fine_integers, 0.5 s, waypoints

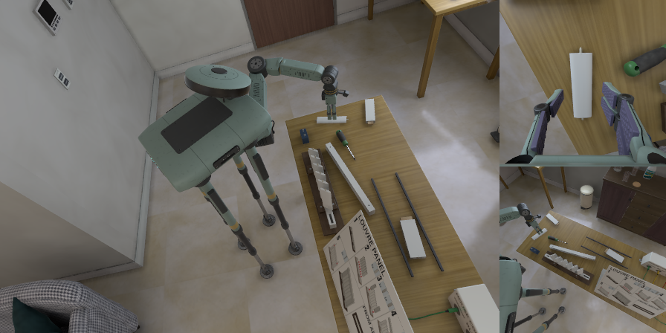R 642 -44 870, -1 -1 -100, -77 -64 1, 65. Base. Camera -185 -949 2170, 18 59 -79, 77 -58 -26
64180,-4377,87012,28279,-13353,-25,6504,0,0,0

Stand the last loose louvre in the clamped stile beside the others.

64247,-4247,81830,28522,-13087,27,6503,-1,-1,1
